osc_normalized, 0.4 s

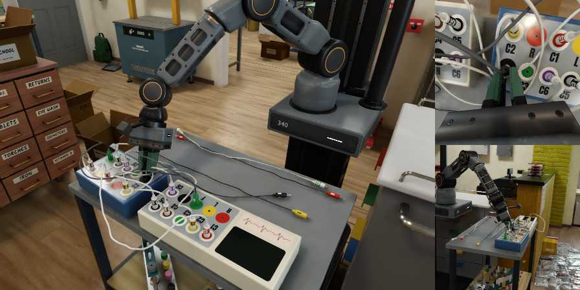R 613 -224 923, 45 16 -88, 33 -94 0, 11. Base. Camera 1004 283 1372, -69 -50 -53, -59 81 1

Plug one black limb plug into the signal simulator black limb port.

[-0.012, 0.011, -0.096, 0.012, 0.038, -0.002, 0.98, 0.000, 0.000, 0.000]
